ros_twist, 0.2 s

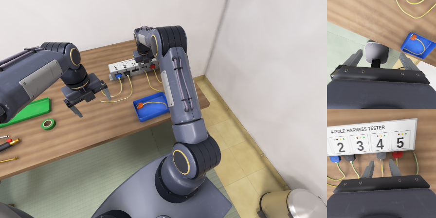R 641 -418 905, 20 -6 -98, -31 -95 0, 43. L 443 -54 1052, 0 0 -100, 0 -100 0, 110. Base. Head -40 57. Camera 27 -47 1530, 41 -35 -84, -65 -76 0

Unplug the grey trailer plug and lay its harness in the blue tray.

right_twist: {linear: {x: 0.052, y: -0.020, z: -0.118}, angular: {x: 0.02, y: 0.00, z: -0.02}}
right_gripper: {position: 0.043}
left_twist: {linear: {x: 0.000, y: 0.000, z: 0.000}, angular: {x: 0.00, y: 0.00, z: 0.00}}
left_gripper: {position: 0.110}
cmd_vel: {linear: {x: 0.000, y: 0.000}, angular: {z: 0.00}}
head: {pan: 0.00, tilt: 0.00}
